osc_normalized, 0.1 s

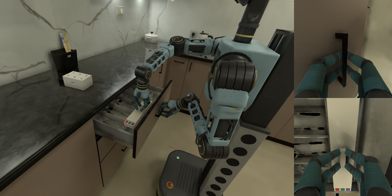R 434 64 780, -1 0 -100, -100 -1 1, 7, tips 19 -12 129, 19 11 130, -19 11 130, -19 -13 130. L 333 -31 726, 76 0 -66, -66 0 -76, 0, tips 19 7 131, 19 -2 128, -19 -2 128, -19 7 131. Base. Camera 162 693 1283, 30 -79 -53, -91 -41 9

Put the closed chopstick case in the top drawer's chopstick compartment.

[-0.001, -0.001, -0.089, 0.000, 0.000, 0.000, 1.00, 0.000, 0.000, 0.000, 0.000, 0.000, 0.000, 0.000, 0.000, 0.000, 0.000, 0.000, 0.000, 0.000, 0.000, 0.000, 0.000, 0.000, 0.000, 1.00, 0.000, 0.000, 0.000, 0.000, 0.000, 0.000, 0.000, 0.000, 0.000, 0.000, 0.000, 0.000, 0.000, 0.000, 0.000]
